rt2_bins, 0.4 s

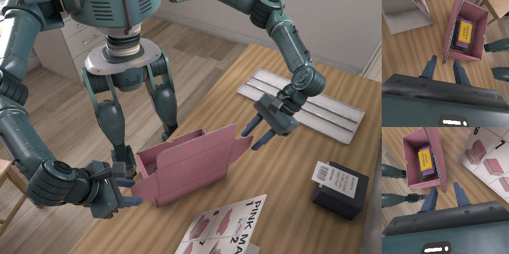R 594 -163 173, -8 59 -81, 100 3 -9, 40. L 585 180 174, -6 -59 -81, -100 -2 9, 40. Base. Camera 923 -175 744, -59 30 -75, 45 90 0

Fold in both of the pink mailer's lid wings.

0 128 129 127 128 128 128 163 128 127 127 128 128 128 162 128 128 128
